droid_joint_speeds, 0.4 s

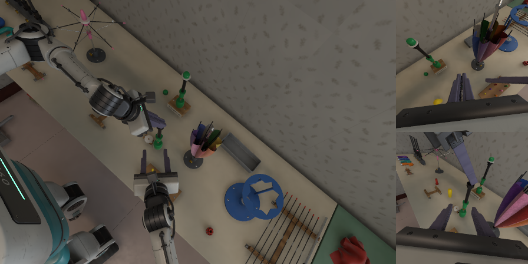R joints 51 59 -77 126 43 -30 22, 445 -55 182, 47 69 -55, 83 -56 0, 60. L joints 74 24 -77 111 48 -85 63, 517 10 234, 53 -18 -83, -33 -94 0, 4. Torso joints 388. Base. Camera 302 -236 935, 39 19 -90, 75 -63 19

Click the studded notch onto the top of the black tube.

[0.00, 0.00, 0.00, 0.00, 0.00, 0.00, 0.00, 0.53, 0.03, 0.03, 0.04, 0.06, 0.04, -0.05, 0.01, 1.00, 0.001, 0.000, 0.000, 0.000]
